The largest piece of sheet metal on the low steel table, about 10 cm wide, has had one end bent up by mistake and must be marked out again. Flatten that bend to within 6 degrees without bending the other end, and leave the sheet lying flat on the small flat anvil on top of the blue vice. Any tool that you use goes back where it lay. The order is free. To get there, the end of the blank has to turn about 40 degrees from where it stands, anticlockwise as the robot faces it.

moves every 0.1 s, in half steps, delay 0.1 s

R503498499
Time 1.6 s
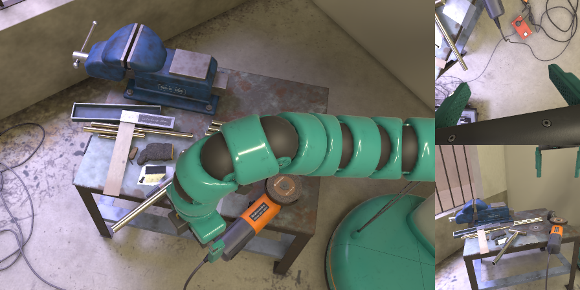C560 R505704321500600500559500419110e557647336

R501498503500502500500
R500500506497508501500
R494500515497516501500e493504517
R489502523496526500500e488508530
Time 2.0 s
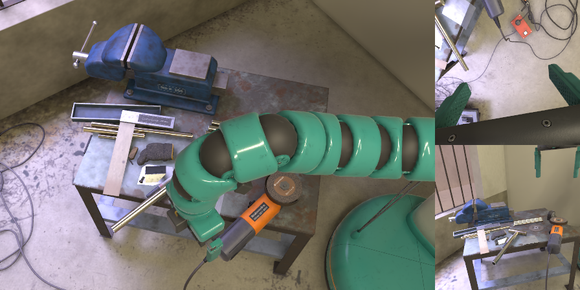C560 R504705322500600499554499416110e557647338

R481504538491536501500e485508544
R478506545488546502500e484512556
R476506555487556501500e484516569
R476508561486562499500e484518578
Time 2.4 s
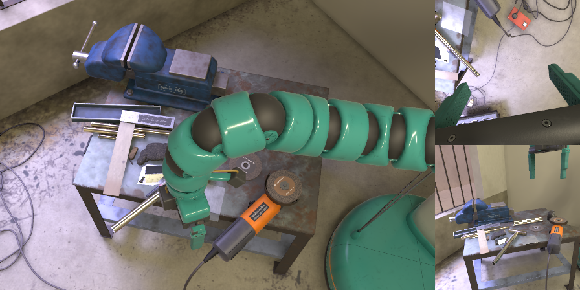C560 R499706332498600492524493403110e554649349

R479508563484566498500e487520583
R486508563483566495500e494520586
R492508564483564493500e498522587
R498508564482564491500e501522589
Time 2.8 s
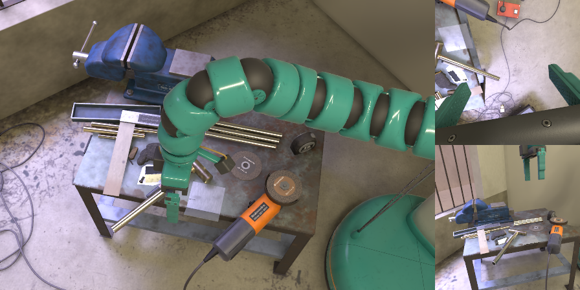C560 R496708343496598483483483403110e552652362

R504508562480564490500e508522589
R509508559479564487500e511524591
R516508558478562485500e515526592
R521506556477562482500e519528594
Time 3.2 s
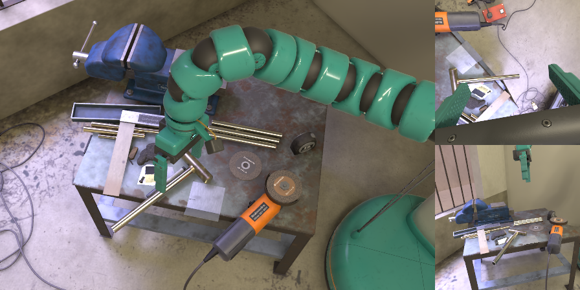C560 R497711358493595471435473429110e555658385

R526506553478562480500e520532592
R531508551477560478500e529538591
R537508549475558475500e530542587
R541506544475558475500
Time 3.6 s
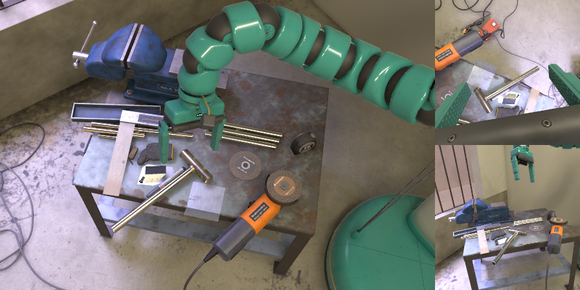C560 R502712367492592461410476463110e559663400

R540504540475554475500
R539504537477550476500
R533504530478542479500
R528502522483534483500
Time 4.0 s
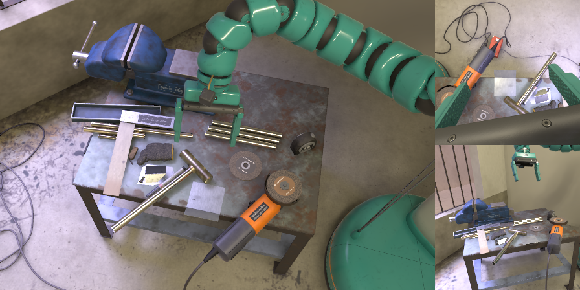C560 R510714376490586449401490503110e569668415

R522502515488524487500
R518500509493514491500
R511500504496508494500
hold
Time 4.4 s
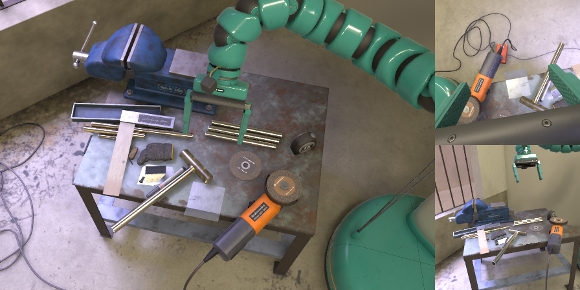C560 R514714379489582444402500519110e575670420

hold
hold
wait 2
R504496500
hold
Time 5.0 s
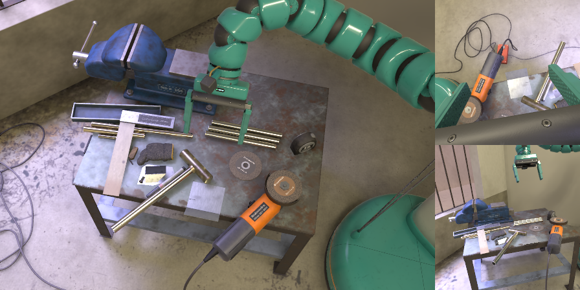C560 R514714379489582444402500520110e575670421

Re497516507
hold
hold
R503498499
